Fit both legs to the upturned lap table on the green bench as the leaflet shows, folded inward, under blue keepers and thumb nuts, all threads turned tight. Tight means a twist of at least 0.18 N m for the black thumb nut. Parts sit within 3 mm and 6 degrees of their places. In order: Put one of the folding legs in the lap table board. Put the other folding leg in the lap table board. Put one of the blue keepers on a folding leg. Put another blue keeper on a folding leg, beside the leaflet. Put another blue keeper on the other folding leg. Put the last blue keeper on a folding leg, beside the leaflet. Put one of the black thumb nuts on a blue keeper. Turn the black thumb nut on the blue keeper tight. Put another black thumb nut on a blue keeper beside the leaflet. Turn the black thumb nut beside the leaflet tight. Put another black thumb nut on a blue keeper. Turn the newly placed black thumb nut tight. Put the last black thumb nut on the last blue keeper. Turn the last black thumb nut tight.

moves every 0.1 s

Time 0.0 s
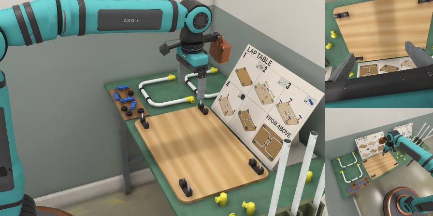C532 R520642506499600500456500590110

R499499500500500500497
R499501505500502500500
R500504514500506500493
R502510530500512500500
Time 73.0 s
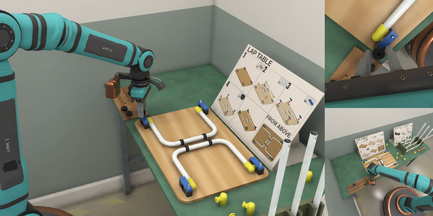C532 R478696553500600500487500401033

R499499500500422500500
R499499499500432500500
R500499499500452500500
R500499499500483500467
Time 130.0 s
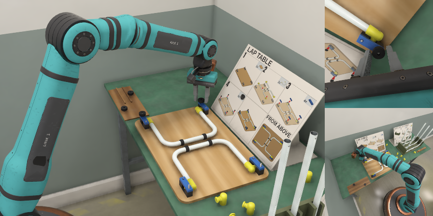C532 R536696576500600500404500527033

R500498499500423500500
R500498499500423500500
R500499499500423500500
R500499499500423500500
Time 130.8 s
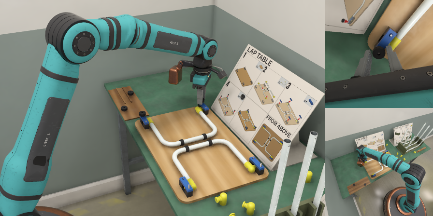C532 R537696576500600500475500403033

R499499499500426500500
R500499499500444500500
R500499499500468500467
R500499499500505500500
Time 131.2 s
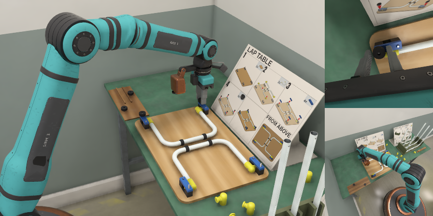C532 R537697576500600501538501408030

R500498499500537500500
R499498499500560500500
R499498499500572500500
R499498499500576500500
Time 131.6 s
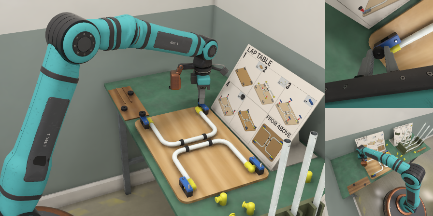C532 R537697576500600500494500400024

R499498499500577500500
R500498499501577500500
R500498499501577500500
R500498499501577500500
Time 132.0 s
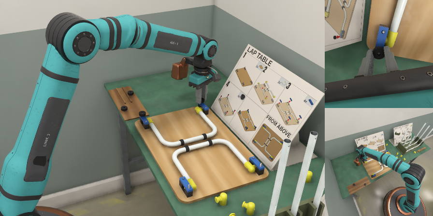C532 R537697576500600500425500434024

R500498500501577500500
R500498500501577500500
R500498500501577500500
R500498500501577499500
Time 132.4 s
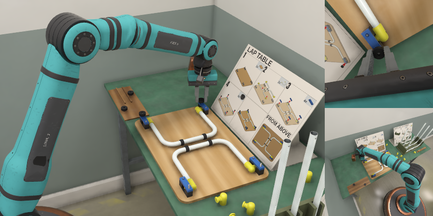C532 R536697576500600500400500507024

R500498500501574499500
R500498500501557499500
R500498500500533499510
R500498500500496499500
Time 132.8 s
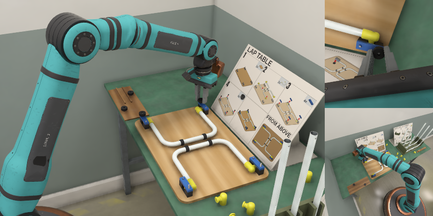C532 R536697576499600500425500566027

R500498499500463499500
R499499499500440500500
R499499498500428500500
R500499499500424500500
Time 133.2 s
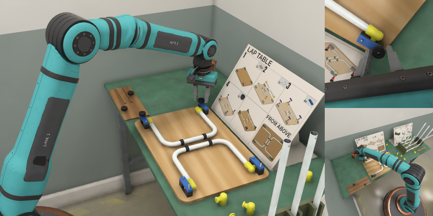C532 R536697577500600500404500527034

R500499499500423500500
R500498499500423500500
R500498499500423500500
R500498499500423500500
